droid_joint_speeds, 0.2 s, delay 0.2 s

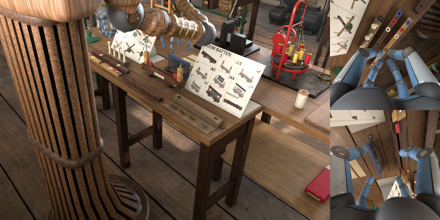R joints 17 66 -75 82 65 -100 -51, 733 11 1082, -1 1 -100, -35 94 1, 127, tips 0 -77 179, 67 0 179, 0 70 179, -68 0 179. L joints 75 86 -100 111 82 -82 110, 594 449 1092, 0 0 -100, -30 -95 0, 23, tips 0 22 179, 21 0 178, 0 -21 178, -21 0 178. Torso joints 507. Base. Camera -672 -1019 1821, 64 51 -57, 63 -78 1

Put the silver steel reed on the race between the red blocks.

[-0.15, 0.00, 0.08, -0.30, -0.08, 0.07, 0.88, 0.53, 0.000, 0.042, 0.000, -0.038, 0.000, 0.000, 0.000, -0.041, 0.000, 0.042, 0.000, 0.000, 0.00, 0.00, 0.00, 0.00, -0.01, 0.00, 0.00, 0.88, 0.000, 0.000, 0.000, 0.000, 0.000, 0.000, 0.000, 0.000, 0.000, 0.000, 0.000, 0.000, 0.004, 0.000, 0.000, 0.00]
